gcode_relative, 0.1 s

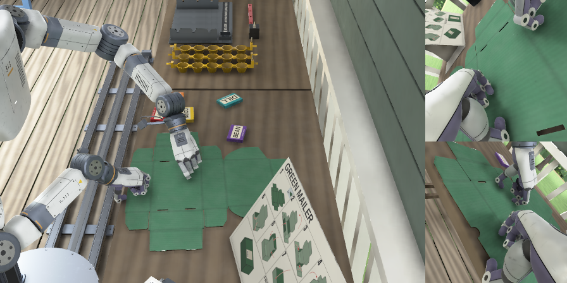R 405 -45 0, 11 6 -99, 86 49 13, 29, tips 17 16 107, 16 77 107, 6 44 75, -10 40 66, -22 39 60. L 566 55 -1, 21 2 -98, -16 99 -1, 28, tips 16 -17 106, 16 -76 107, 6 -43 74, -10 -40 66, -21 -39 59. Base. Camera 594 -1327 1135, 3 80 -59, 100 -5 -1

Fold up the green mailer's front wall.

T1 G91 G1 X0.1 Y0.2 Z3.5 A0.0 B-3.0 C0.0 S28.2
T2 G91 G1 X0.0 Y0.0 Z0.0 A0.0 B0.0 C0.0 S32.3
